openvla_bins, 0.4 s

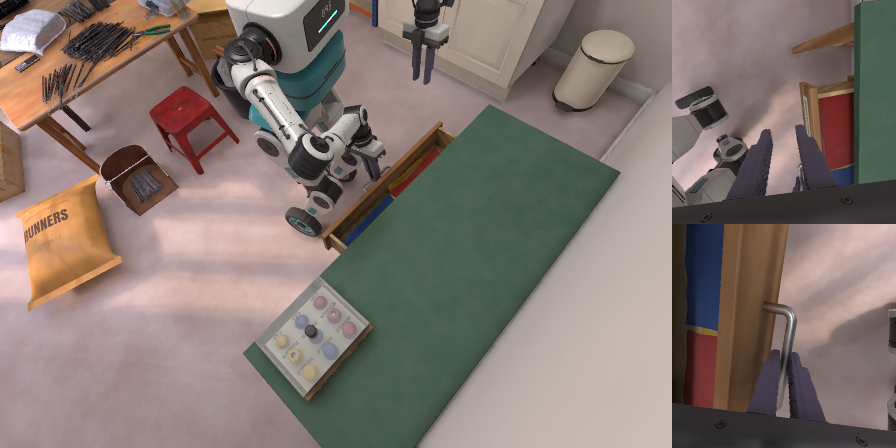R 139 -159 1200, 33 61 72, -65 -41 64, 12. L 274 -469 1101, 12 59 80, 70 52 -49, 31. Base. Camera 1702, -10 -45 -89

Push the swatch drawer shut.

150 146 117 128 128 128 17 128 128 128 128 128 128 62 128 128 128
